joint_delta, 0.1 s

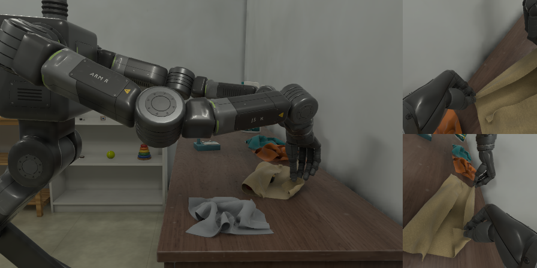R joints 66 16 -40 47 69 -71 -47, 655 -137 850, 0 0 -100, 51 86 0, 0, tips 14 38 126, 21 51 126, 5 54 128, -13 47 122, -28 49 109. L joints 77 2 -66 26 62 -45 0, 734 67 849, 5 -3 -100, -93 36 -6, 0, tips 15 -39 125, 21 -51 126, 4 -50 126, -12 -47 121, -28 -49 109. Torso joints 276. Base. Camera 371 -942 1108, 5 98 -18, 100 -4 1

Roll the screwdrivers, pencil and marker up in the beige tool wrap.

R498513499544492483543500t503527490i499489495m500489495r500501500l500500500 L497536491578480474549500t502476490i499514494m501506497r500500500l500500500 B500500500
